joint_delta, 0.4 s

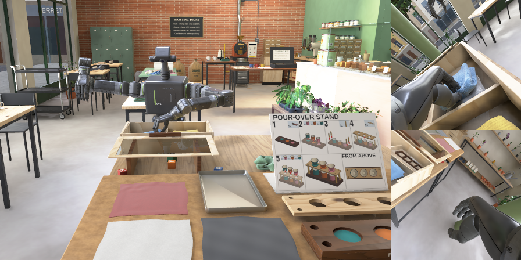R joints 122 74 -78 99 -87 85 -166, 494 -382 1054, 0 0 -100, 97 24 0, 36, tips 15 22 124, 21 72 125, 4 72 125, -13 73 122, -28 75 110. L joints 100 44 -93 96 121 -43 -42, 526 60 861, 5 -25 -97, -18 95 -26, 4, tips 15 -35 125, 21 -54 126, 4 -54 126, -13 -52 122, -29 -53 110. Torso joints 175. Base. Camera 2381 535 1391, -96 -13 -26, -14 99 0

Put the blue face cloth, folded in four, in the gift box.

R500500500500500500500501t500500500i500500500m500500500r500500500l500500500 L500500500500500501500525t500510499i500486499m500487499r501485499l501484500 B500500500
